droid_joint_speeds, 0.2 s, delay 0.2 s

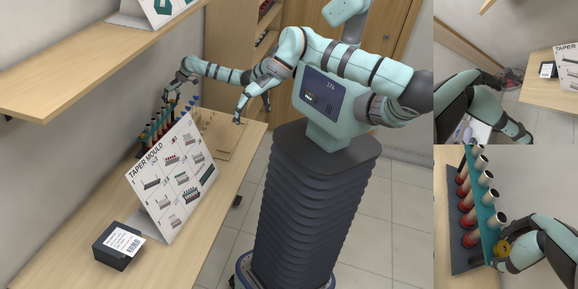R joints -3 42 42 73 78 -82 -13, 308 -671 127, -1 -1 -100, 99 -16 -1, 30, tips 12 18 104, 21 60 105, 5 61 105. L joints 123 64 -86 108 122 -95 100, 439 112 551, 0 0 -100, -100 0 0, 81, tips 13 10 103, 18 -89 104, 3 -90 105. Torso joints 429. Base. Camera 949 742 1067, -43 -67 -61, -86 51 5

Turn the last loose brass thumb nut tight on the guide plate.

[0.03, 0.02, 0.02, -0.08, 0.05, -0.01, -0.08, 0.76, 0.003, 0.021, -0.009, -0.004, -0.010, -0.005, -0.001, -0.006, -0.005, 0.00, -0.01, 0.00, -0.01, 0.00, 0.00, 0.01, 0.00, 0.000, 0.000, 0.000, 0.000, 0.000, 0.000, 0.000, 0.000, 0.000, 0.000, 0.000, 0.000, 0.00]
